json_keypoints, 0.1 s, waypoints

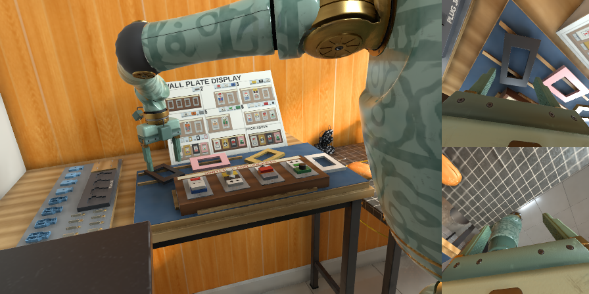R 466 -241 113, 0 0 -100, 0 -100 0, 110. L 352 637 75, 0 -1 -100, 71 -70 0, 80. Base. Camera -437 348 408, 93 14 -34, 12 -99 -8
{"right": {"points": [465.4, -241.1, 233.3, 465.4, -176.3, 113.2, 465.6, -306.3, 113.4]}, "left": {"points": [352.2, 637.8, 195.2, 387.2, 601.7, 75.3, 316.2, 672.1, 75.1]}, "base": [0.0, 0.0, 0.000]}

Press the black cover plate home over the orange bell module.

{"right": {"points": [465.3, -242.1, 232.5, 465.3, -177.3, 112.4, 465.5, -307.3, 112.7]}, "left": {"points": [364.6, 649.3, 182.4, 401.3, 616.0, 62.2, 327.5, 683.5, 62.6]}, "base": [-0.4, -0.4, 0.000]}
